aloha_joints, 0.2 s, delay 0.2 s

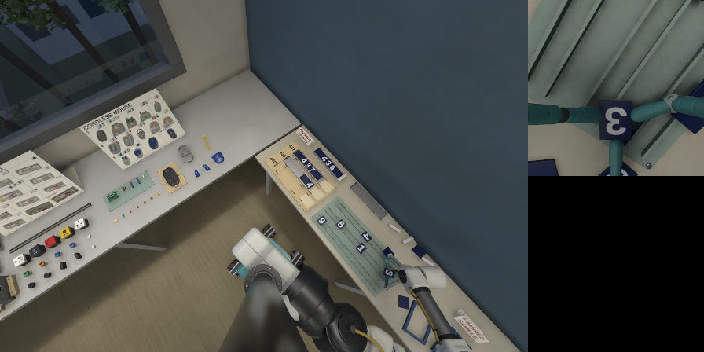R joints 69 79 -109 113 68 -56 47, 391 -456 -17, -1 1 -100, 100 -10 -1, 36, tips 0 -24 166, 21 13 167, -21 12 167. Torso joints 454. Base. Camera 18 27 1145, 26 26 -93, 69 -72 -1
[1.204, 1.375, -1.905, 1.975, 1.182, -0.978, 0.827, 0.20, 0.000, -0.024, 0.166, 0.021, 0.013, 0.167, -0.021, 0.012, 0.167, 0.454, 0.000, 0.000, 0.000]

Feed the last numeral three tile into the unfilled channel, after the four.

[1.230, 1.409, -1.879, 2.016, 1.204, -1.026, 0.815, 0.12, 0.000, -0.021, 0.165, 0.017, 0.010, 0.165, -0.018, 0.010, 0.165, 0.454, 0.000, 0.000, 0.000]
